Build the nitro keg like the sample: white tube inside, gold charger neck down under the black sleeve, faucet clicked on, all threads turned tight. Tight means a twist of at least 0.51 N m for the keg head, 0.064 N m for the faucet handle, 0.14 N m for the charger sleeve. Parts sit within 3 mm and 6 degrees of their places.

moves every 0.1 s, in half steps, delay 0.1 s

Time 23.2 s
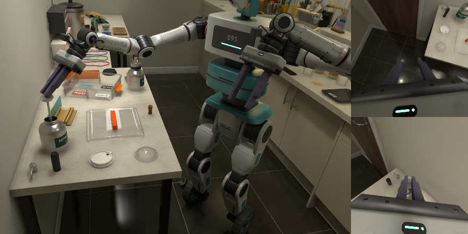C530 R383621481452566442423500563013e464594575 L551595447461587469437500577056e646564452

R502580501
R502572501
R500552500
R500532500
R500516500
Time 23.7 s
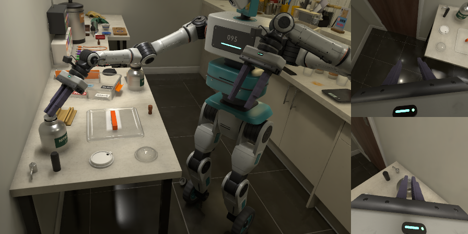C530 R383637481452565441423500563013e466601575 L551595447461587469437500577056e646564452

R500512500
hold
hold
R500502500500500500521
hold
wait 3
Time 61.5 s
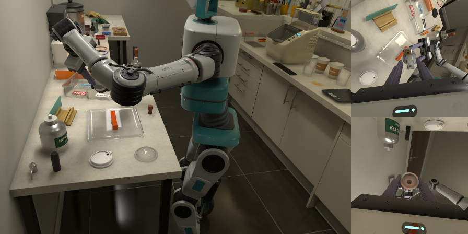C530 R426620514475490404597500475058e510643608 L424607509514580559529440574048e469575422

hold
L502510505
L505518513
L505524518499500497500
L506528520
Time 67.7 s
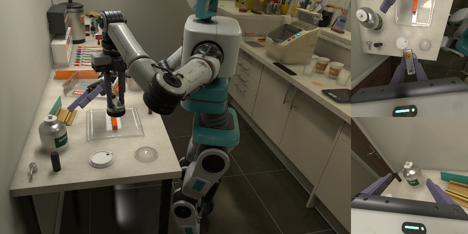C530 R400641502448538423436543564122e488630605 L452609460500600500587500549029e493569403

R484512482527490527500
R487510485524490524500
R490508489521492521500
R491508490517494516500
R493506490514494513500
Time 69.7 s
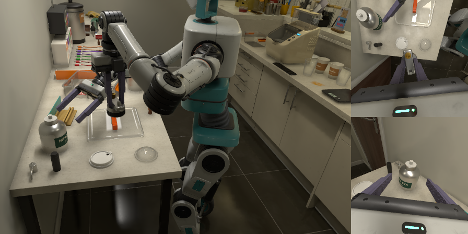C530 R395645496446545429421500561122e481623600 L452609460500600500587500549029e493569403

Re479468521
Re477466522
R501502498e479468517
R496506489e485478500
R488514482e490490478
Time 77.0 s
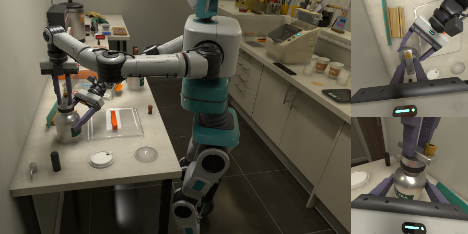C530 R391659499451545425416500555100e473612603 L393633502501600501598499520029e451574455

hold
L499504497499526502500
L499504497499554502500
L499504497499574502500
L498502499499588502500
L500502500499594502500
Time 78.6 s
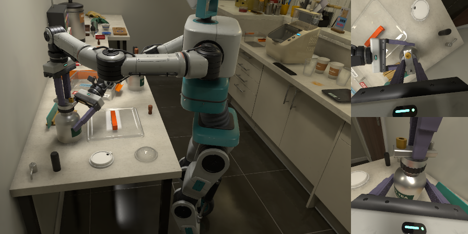C530 R391659499451545426416500555100e473611603 L393633502500600499459499409029e451573455

hold
hold
L500500500503500499540
L500500500503500499540
L500500500502500501540
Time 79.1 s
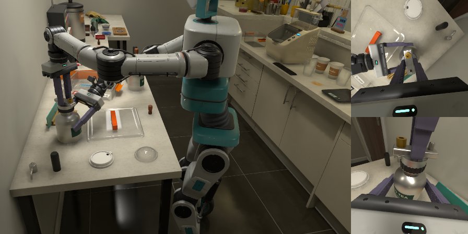C530 R391659499451545426416500555100e473611603 L393633502500600500455500411029e451573455

L500500500500500500540
L500500500501500498540
L499500502503502499540
L499500502502502501539
hold
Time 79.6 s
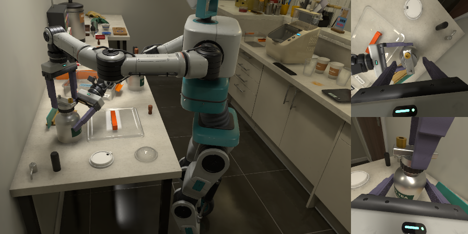C530 R391659499451545425416500555100e473612603 L393633502500600500454500411110e451573455

hold
hold
L500500500500494500500
L500500500500472500500
L500500500500446500500
L500502500500422500500
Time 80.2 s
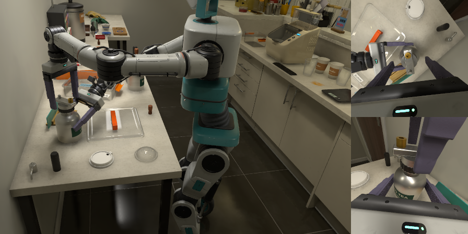C530 R391659499451545425416500555100e473612603 L393633502500600500468500405110e451573455

L500502500500406500500
L500500500500400500500
L500500500500398500500
L500500500500398500500
L500500500500400500500
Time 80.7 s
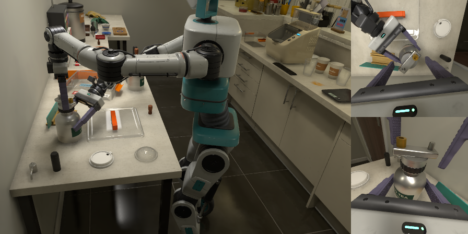C530 R391659499451545425416500555100e473612604 L393633502500600500554500416110e451573455

L500500500500400500500
L500502500500398500500
L500502500500398500500
L500500500500400500500
L499500502500400500500
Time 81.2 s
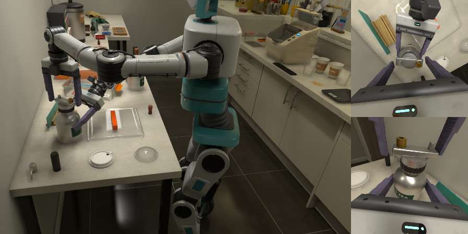C530 R391659499451545425416500555100e473612604 L393634502500600500600500496110e451574455

L500500500500398500500
L500500500500398500500
L498500499500400500500
L498500499500400500500
L500500500500400500500
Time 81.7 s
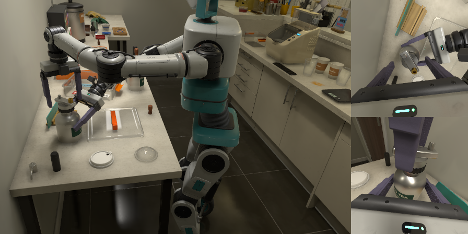C530 R391659499451545425416500555100e473612604 L393633502501600500561500579110e451575455

L500500500500398500500
L500500500500398500500
L500500500500400500500
L500500500500400500500
L500500500498398499500
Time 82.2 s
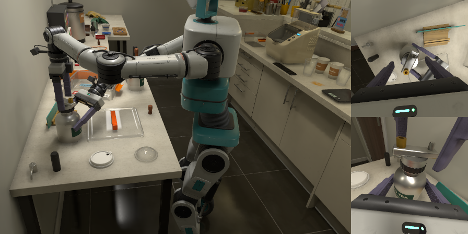C530 R391659499451545425416500555100e473612604 L393633502500600500471500596110e451575455

L500502500498402499500
L500502500500414500500
L500500500500432500500
L500500500500462500500
L500500500500486500500
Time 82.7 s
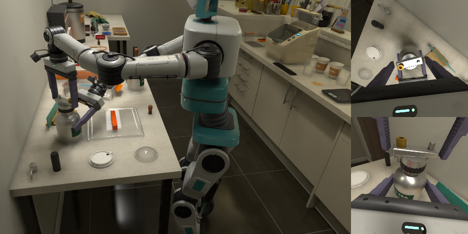C530 R391659499451545425416500555100e473612604 L393633502500600500412500548110e451576455

L500500500500498500500
L500500500500502500460
L500500500500502500460
L498500499500500500460
L498500499500500500460
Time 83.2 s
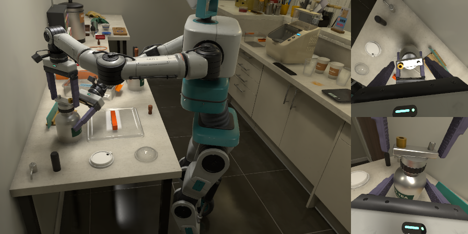C530 R391659499451545425416500555100e473612604 L393633502500600500411500546091e451576455

L500500500500500500490
L500500500500500500490
L500500500500504500490
L500500500500530500500
L500500500500560500500
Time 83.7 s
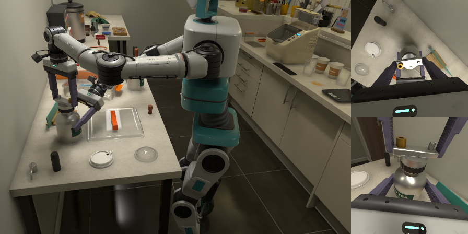C530 R391659499451545425416500555100e473612604 L393633502500600500416500554091e451576455

L500500500500584500500
L500502500500600500500
L500502500500608500500
L501502498500608500500
L501502498500608500500
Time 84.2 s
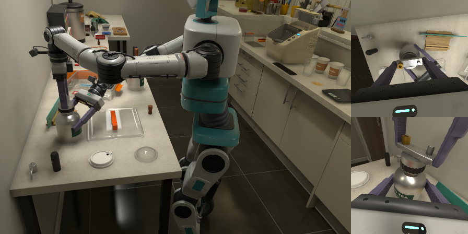C530 R391659499451545425416500555100e473612603 L393634502500600500491500600091e451575455

L501502498500608500500
L501502498500608500500
L501502498500610500500
L499502497500610500500
L499502497500608500500
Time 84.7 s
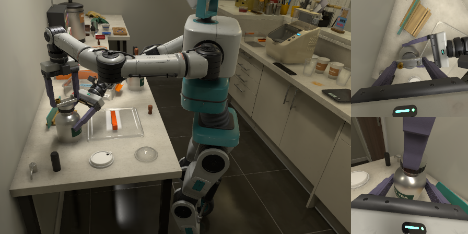C530 R391659499451545425416500555100e473612603 L393634502500600500581500559091e451574455

L499502497500608500500
L499502497500608500500
L499502497500608500500
L499502497500608500500
L499502497500608500500
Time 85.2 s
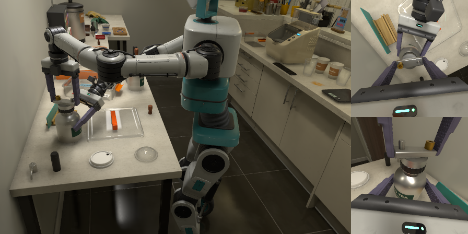C530 R391659499451545425416500555100e473612603 L393634502500600500592500462091e451574455

L499502497500608500500
L499502497500610500500
L499502497500610500500
L499502497500608500500
L498502499500606500500
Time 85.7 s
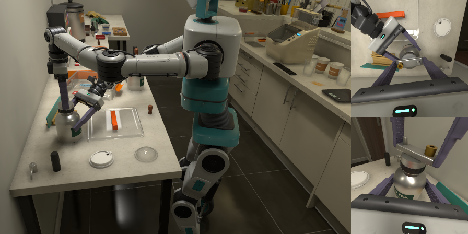C530 R391659499451545425416500555100e473612603 L393634502500600500515501401091e451573454

L498502499498592499500
L498502499498574499500
L498502499500542500500
L498502499500514500500
hold
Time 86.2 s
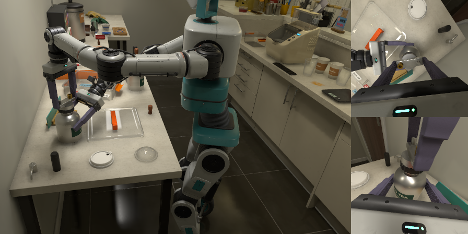C530 R391659499451545425417500555100e473612603 L393634502500600501461501408091e451573455

hold
L498502499500500500519
hold
hold
hold
hold
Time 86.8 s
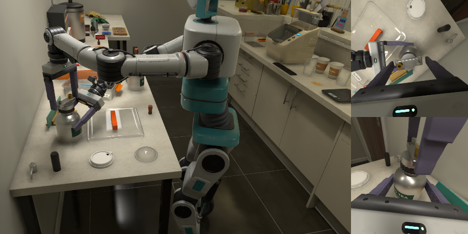C530 R391659499451545425416500555100e473612604 L393634502500600500461500408110e451573454

hold
L500498500500484500500
L500498500500458500500
L500500500500432500500
L500500500498412499500
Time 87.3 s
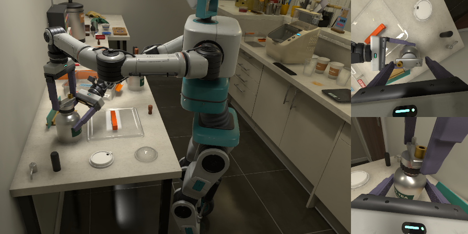C530 R391659499451545425416500555100e473612604 L393634502500600500490500401110e451573454

L500500500498402499500
L500500500500400500500
L500502500500400500500
L500502500500400500500
L499500502500400500500
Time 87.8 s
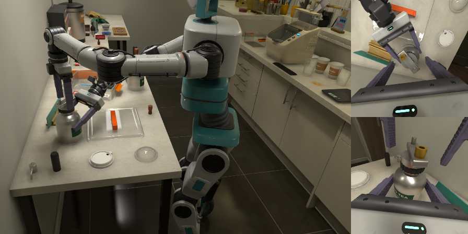C530 R391659499451545425416500555100e473612604 L393634502500600500574500433110e451574455

L500500500500398500500
L500500500500398500500
L500500500500400500500
L500500500500400500500
L500502500500398500500
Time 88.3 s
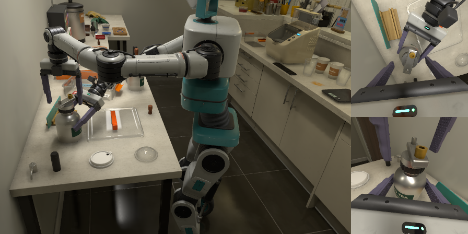C530 R391659499451545425416500555100e473612604 L393634502501600500598499522110e451574455

L500502500500398500500
L500500500500400500500
L500500500500400500500
L500500500500398500500
L498500499500398500500
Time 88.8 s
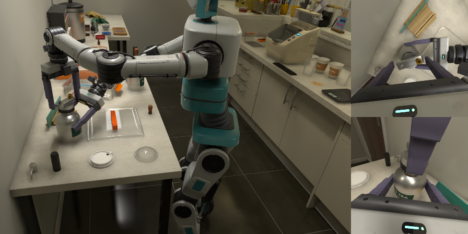C530 R391659499451545425416500555100e473612604 L393634502500600500538499593110e451575455

L498500499498400499500
L500500500498400499500
L500500500500400500500
L500500500500398500460
L500500500500398500460
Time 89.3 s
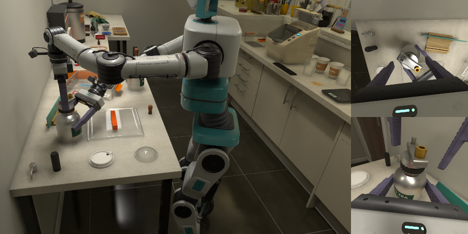C530 R391659499451545425416500555100e473612604 L393634502500600500446500584110e451575455

L500500500498408499460
L500500500498422499460
L500502500500446500500
L500502500500476500500
L500500500500494500500
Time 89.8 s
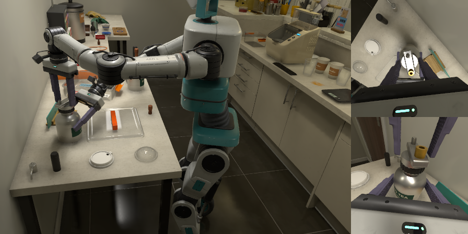C530 R391659499451545425416500555100e473612604 L393634502500600500408500539062e451576455

hold
L500500500500500500460
L498500499500500500460
L498500499500500500460
L500500500
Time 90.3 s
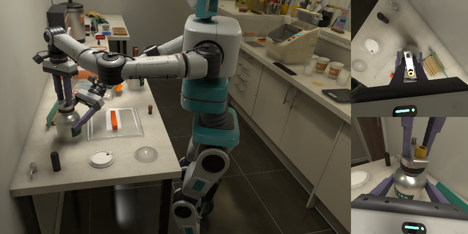C530 R391659499451545425416500555100e473612604 L393634502501600500408501538029e451576455

L500500500500516500500
L500500500500542500500
L500500500500568500500
L500500500500588500500
L500500500500598500500
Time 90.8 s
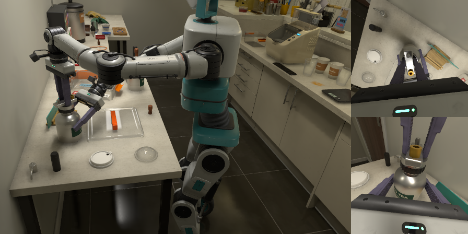C530 R391659499451545425416500555100e473612604 L393634502500600500435500576029e451576455

L500500500500600500500
L501500498502602501500
L501500498502602501500
L501502498500602500500
L500502500500602500500
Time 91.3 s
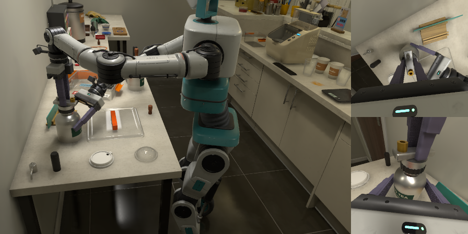C530 R391659499451545425416500555100e473612604 L393634502500600500524500597029e451575455

L501502498500600500500
L501502498501600498500
L501502498501602498500
L501502498500602500500
L501502498500602500500
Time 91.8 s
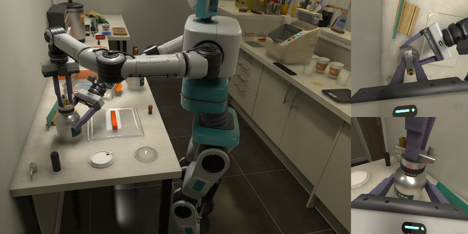C530 R391659499451545425416500555100e473612603 L393634502500600500593500536029e451574455

L500502496501600498500
L500502496501600498500
L499502497500602500500
L499502497498602499500
L499502497498600499500
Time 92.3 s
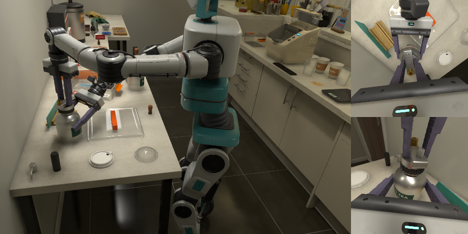C530 R391659499451545425416500555100e473612603 L393634502500600500583500444029e451574455

L499502497500600500500
L499502497500602500500
L497502497498602499500
L497502497498602499500
L499502497500592500500
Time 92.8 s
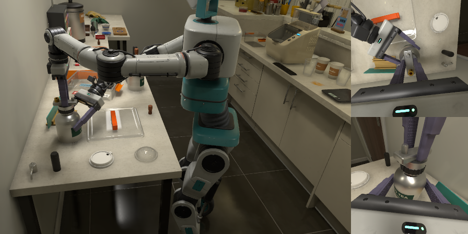C530 R391659499451545425417501555100e473612603 L393634502500600501503500400029e451573455

L499502497500578500500
L498502499498554499500
L498502499498526499500
hold
hold
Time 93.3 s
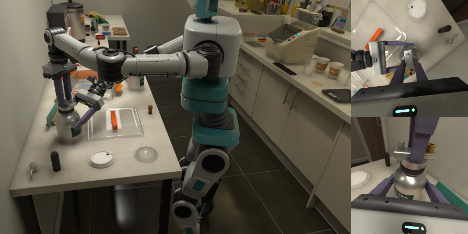C530 R391659499451545425417500555100e473612603 L393635502500600501462501408029e451573455

hold
L498500499500500500540
L498500499500500500540
L498500499498498499540
L498502499497498501540
L498500499500500500540
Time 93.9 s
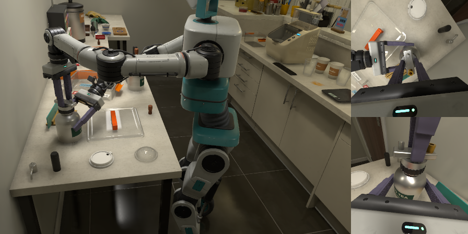C530 R391659499451545425416500555100e473612604 L393635502500600500462500407057e451573455

L500500500500500500540
L499500502500500500540
hold
hold
hold
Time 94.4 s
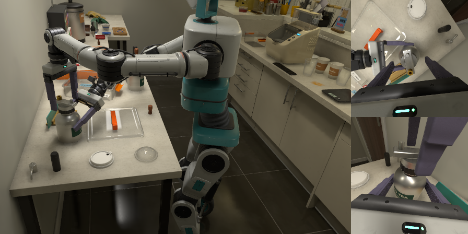C530 R391659499451545425416500555100e473612604 L393635502500600500462500407109e451573455

L500500500500484500500
L500500500500458500500
L500500500500434500500
L500500500500414500500
L500502500500402500500
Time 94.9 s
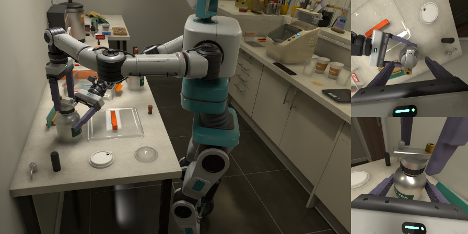C530 R391659499451545425416500555100e473612604 L393634502500600500508500400109e451573455

L501502498500398500500
L501500498500398500500
L500500500500400500500
L500502500500400500500
L500502500500398500500
